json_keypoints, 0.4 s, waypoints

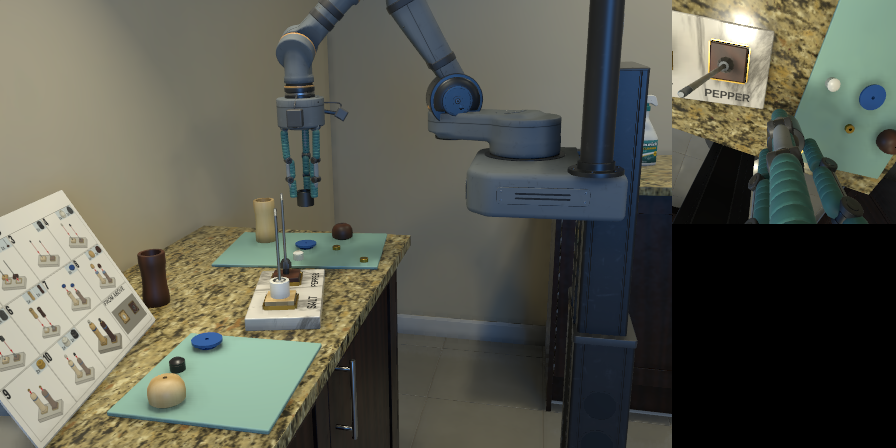R 515 27 202, 0 -1 -100, 93 -36 0, 36. Base. Camera 35 1336 512, 29 -92 -27, -96 -29 -4
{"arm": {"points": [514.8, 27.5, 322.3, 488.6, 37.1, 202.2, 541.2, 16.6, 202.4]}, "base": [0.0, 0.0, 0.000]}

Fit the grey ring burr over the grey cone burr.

{"arm": {"points": [530.7, 118.9, 397.9, 509.4, 126.8, 277.9, 552.0, 110.2, 277.9]}, "base": [0.0, 0.1, 0.000]}
